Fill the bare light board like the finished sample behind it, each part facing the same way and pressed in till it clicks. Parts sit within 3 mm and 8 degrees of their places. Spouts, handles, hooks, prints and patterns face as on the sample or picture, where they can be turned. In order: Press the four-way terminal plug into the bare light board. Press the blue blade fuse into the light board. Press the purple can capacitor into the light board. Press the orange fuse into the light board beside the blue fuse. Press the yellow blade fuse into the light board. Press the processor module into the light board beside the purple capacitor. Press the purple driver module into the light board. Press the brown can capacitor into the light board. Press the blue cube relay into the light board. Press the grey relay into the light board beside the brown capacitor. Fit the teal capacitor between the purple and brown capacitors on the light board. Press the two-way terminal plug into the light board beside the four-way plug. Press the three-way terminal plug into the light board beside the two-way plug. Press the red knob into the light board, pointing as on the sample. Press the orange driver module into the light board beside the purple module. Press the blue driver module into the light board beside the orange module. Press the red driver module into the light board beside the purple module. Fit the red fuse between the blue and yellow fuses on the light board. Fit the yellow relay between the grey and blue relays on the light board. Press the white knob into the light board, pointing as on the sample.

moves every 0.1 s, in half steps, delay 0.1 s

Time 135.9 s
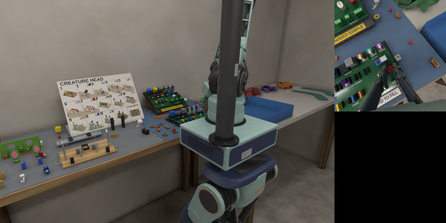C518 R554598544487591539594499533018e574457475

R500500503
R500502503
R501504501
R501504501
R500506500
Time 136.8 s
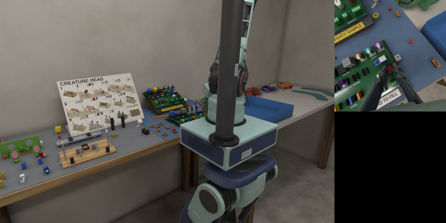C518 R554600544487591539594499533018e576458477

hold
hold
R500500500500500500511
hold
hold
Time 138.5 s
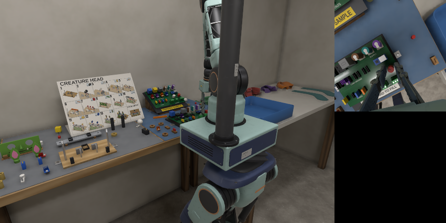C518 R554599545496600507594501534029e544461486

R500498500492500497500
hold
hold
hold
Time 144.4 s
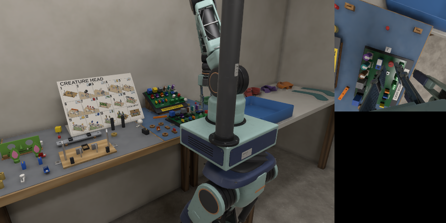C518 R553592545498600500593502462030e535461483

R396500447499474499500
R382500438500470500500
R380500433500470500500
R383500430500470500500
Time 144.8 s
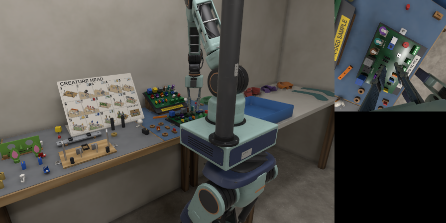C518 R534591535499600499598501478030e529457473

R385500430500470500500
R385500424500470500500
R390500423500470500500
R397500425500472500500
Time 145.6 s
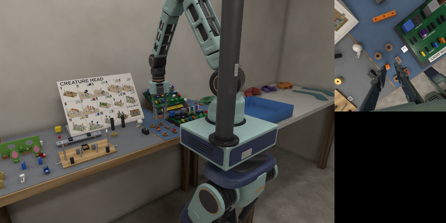C518 R486592502501600500597499523030e518454456

R496526496
R501520499
R501512501500500500500
hold
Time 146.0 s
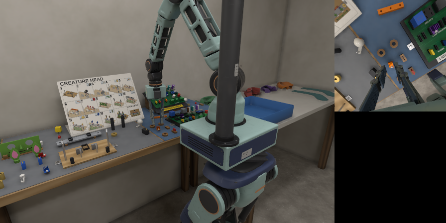C518 R483596500500600500597500525030e514456457

hold
hold
hold
R501504499
R504512499
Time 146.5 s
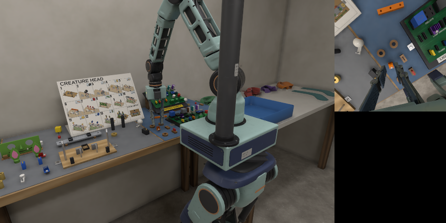C518 R483597500500600500597500525030e514456457

R503524500
R500532500
R500528500
R500516500
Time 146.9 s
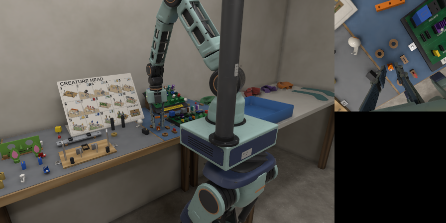C518 R483602500500600500597500525030e512458460

R500506500
hold
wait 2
R500500500500500500471
hold
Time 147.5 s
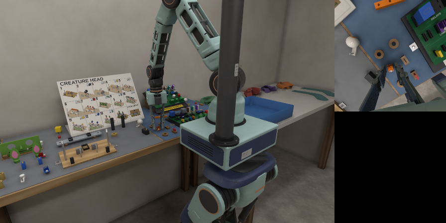C518 R484604500500600500597500525030e510460461

hold
hold
hold
hold
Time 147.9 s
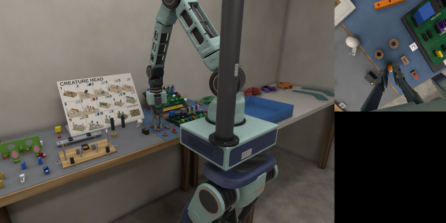C518 R484604500500600500597500525015e510460461

hold
hold
R501490501
R507474504500498500500
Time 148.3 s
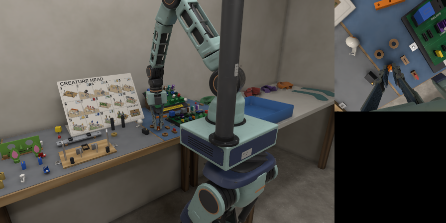C518 R484604500500600500597500525014e510460461

R524452519500494500500
R549432542500488500500
R575436566499482499500e555476502
R593466582499478499500e541492525
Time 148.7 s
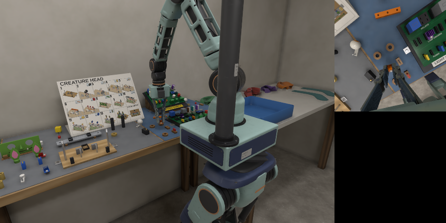C518 R489594505500600500595500530014e518455459

R600490592499474499500
R607500594501474499500
R599500585501476499500
R586502572501478499500
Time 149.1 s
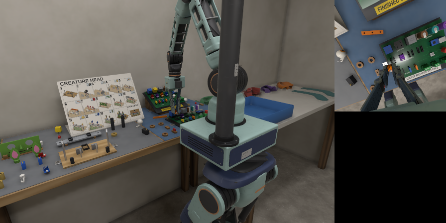C518 R510589524500600499588500547014e527454467

R561508552501484499500
R532518527
R510524510501498499500
R501524501
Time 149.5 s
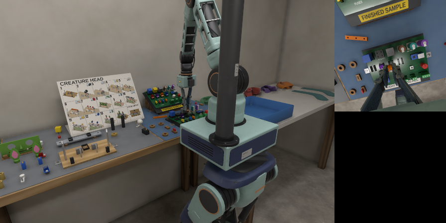C518 R524591536500600499582500557014e531457476

R500516500
hold
R500502500
hold
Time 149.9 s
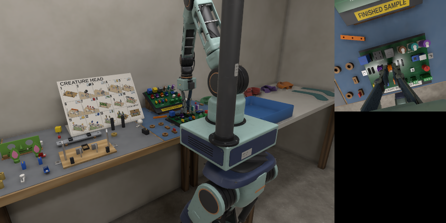C518 R524595536500600500582500557014e530459478

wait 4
R500502500
hold
hold
hold
R500502500
R501506499
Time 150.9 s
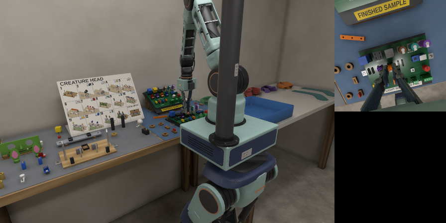C518 R524595536500600500582500557014e530459478

R501510499
R500512500
R500516500
R500518500
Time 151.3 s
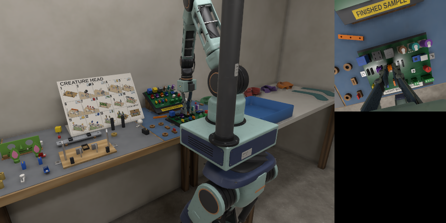C518 R524597536501600500582500557014e530460479

R500524500499500501500
R500530500
R499532499
R499534499
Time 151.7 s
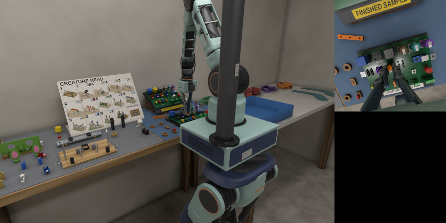C518 R524598536500600500582500557014e530460481

R499530499500500500500
hold
hold
R499514499
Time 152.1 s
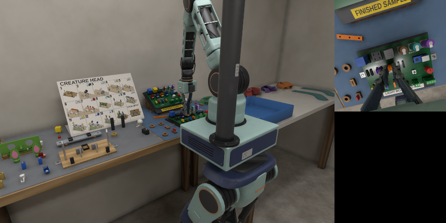C518 R524598536500600500582500557014e530461481

R499500499
R499496499
hold
hold
R500496500500500500515
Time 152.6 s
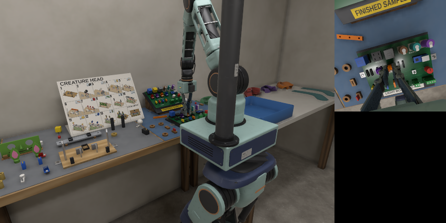C518 R524598536500600500582500557014e530460480

hold
hold
R500500500
hold
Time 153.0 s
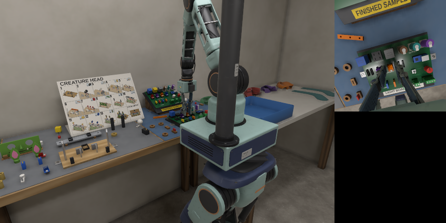C518 R524598536500600500582500557029e530460480

hold
R500494500
R500484500
R500464500
R500440500
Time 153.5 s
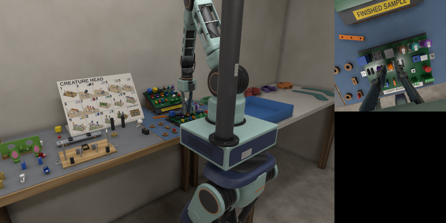C518 R524595536500600500582500557029e530459479

R500436500
R501454499
R500476500
hold
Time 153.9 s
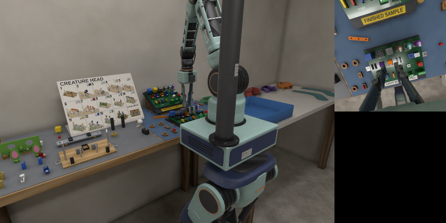C518 R524584536500600500582500557029e533455472

R500498500
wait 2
B500501500
B501504501
B503508503
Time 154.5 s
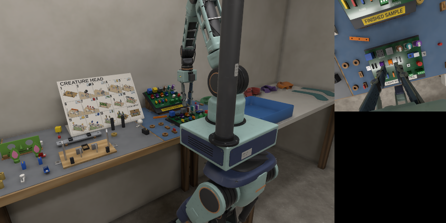C518 R524583536500600500582500557029e534454471

B505513505
B506518506
B507521507
B508525508
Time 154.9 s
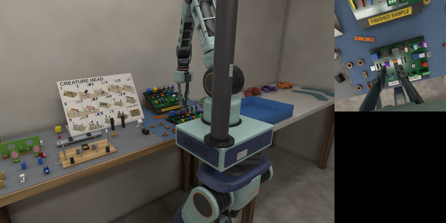C518 R517583534500600500581500558029e528454469

B509528509
B510531510
B511533511
B511535512
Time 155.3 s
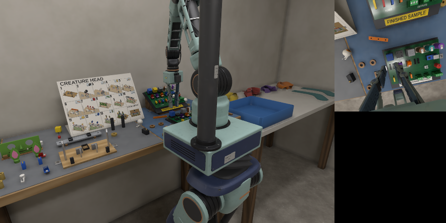C518 R503583529500600500580500560029e515454465

B511536513
B512537513
B513537512
B513538512
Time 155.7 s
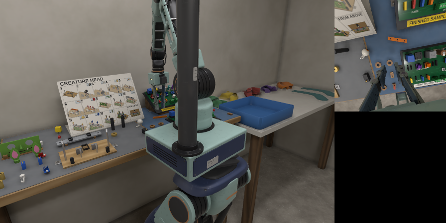C518 R483583522500600500577500563029e497454458

B512538513
B511536513
B511534512
B510532510
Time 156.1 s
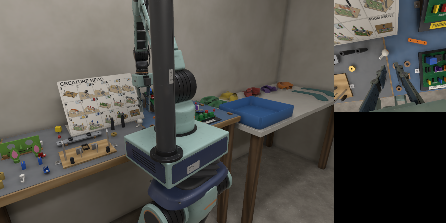C518 R463583513500600500575500566029e480454450

B510529509
R500500500 B509526509
B507522508
B506519506
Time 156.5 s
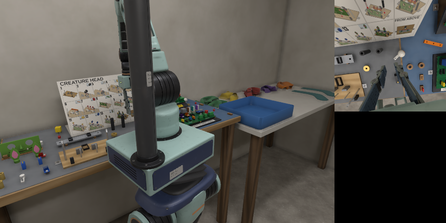C518 R447583507500600500573500568029e466454444

B505515505
B504511504
B502506502
hold
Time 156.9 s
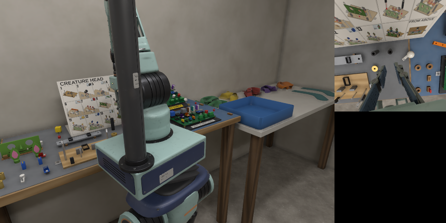C518 R439583503500600500572500570029e459454441

hold
hold
hold
R493484493
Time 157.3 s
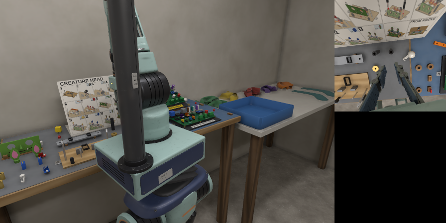C518 R439583503500600500572500570029e459454440

R479464483
R452442458
R426432435500502500500
R412452415
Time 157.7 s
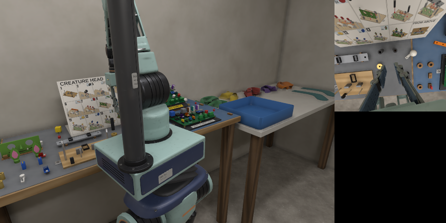C518 R434576498500600500572500570029e460452434

R407482404
R411498399500502500500
R412500390
R422500386498502501500
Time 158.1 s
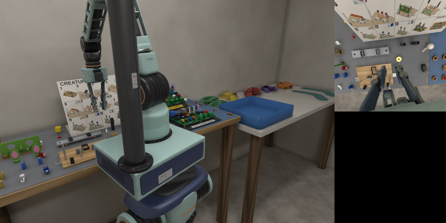C518 R414570478500600501573499569029e461449423

R428502385
R432500380498502501500
R438500378
R447502374498502501500
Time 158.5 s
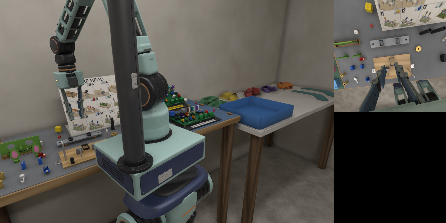C518 R398570452500600501574499568029e460448417

R453506372
R460526375498502501500
R466548380
R476568409
